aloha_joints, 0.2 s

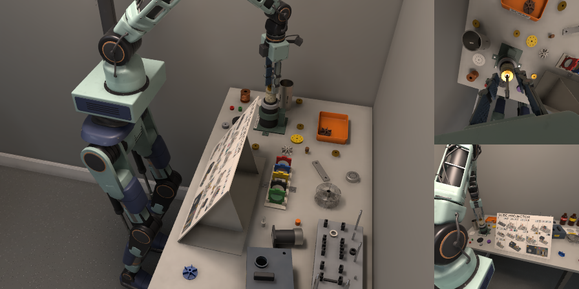R joints -2 38 35 100 -27 49 11, 475 239 185, 1 1 -100, 62 -78 0, 43. Torso joints 427. Base. Camera 697 -1123 1109, -22 71 -66, 95 30 0
[-0.041, 0.667, 0.604, 1.754, -0.476, 0.861, 0.188, 0.31, 0.427, 0.000, 0.000, 0.000]

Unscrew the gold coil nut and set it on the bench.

[-0.120, 0.644, 0.498, 1.747, -0.388, 0.848, 0.629, 0.31, 0.427, 0.000, 0.000, 0.000]
